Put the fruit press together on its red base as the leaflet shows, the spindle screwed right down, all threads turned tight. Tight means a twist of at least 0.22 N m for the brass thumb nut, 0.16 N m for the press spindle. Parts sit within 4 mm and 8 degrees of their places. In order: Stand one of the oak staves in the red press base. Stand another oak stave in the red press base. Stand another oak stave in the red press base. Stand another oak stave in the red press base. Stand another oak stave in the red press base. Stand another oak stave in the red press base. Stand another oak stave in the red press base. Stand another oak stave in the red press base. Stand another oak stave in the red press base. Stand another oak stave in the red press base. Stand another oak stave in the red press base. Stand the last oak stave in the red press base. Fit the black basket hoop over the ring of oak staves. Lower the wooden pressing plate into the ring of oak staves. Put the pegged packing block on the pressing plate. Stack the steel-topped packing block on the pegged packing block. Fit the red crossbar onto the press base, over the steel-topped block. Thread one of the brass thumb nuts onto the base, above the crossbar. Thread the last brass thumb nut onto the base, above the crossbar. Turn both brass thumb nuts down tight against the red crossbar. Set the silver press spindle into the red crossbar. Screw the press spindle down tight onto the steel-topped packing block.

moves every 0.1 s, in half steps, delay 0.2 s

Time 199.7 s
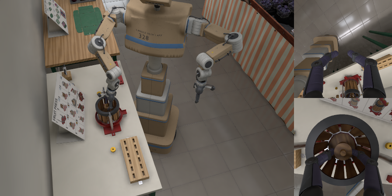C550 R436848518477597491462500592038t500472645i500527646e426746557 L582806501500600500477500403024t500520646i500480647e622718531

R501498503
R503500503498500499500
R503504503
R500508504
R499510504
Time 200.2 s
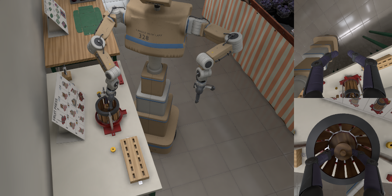C550 R436848518478597491462500592038t500472645i500527646e425746557 L582806501500600500477500403024t500520646i500480647e622718531

R499508504
R499504502
hold
hold
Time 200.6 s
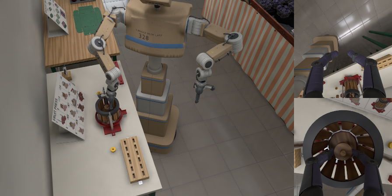C550 R436850518478597491462500592038t500472645i500527646e426747557 L582806501500600500477500403024t500520646i500480647e622718531

hold
R498500506
R496504505
R496504505
R497504503t500516495i500475491
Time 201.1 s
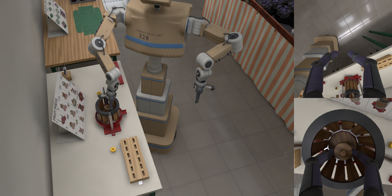C550 R436851518478597491462501592038t500472645i500527646e426748557 L582806501500600500477500403024t500520646i500480647e622718531

Rt500506499i500491498
Rt500499500i500501500
Rt500497500i500503500
Rt500497500i500504500
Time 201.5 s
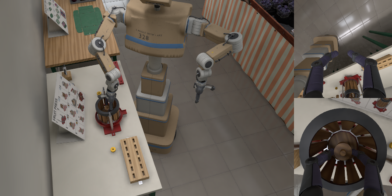C550 R436852518478597490462501592039t500471646i500528646e426749557 L582806501500600500477500403024t500520646i500480647e622718531

hold
hold
Rt500499500
R500494504
R499478504t500499500
